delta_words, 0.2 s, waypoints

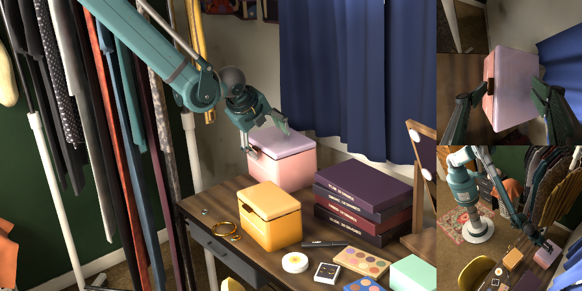R 75 659 1483, 31 82 48, 79 -50 36, 112. Camera 1560, -5 40 91, 99 12 0

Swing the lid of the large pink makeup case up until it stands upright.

R right 4 down 3 away 2 tipaway 0
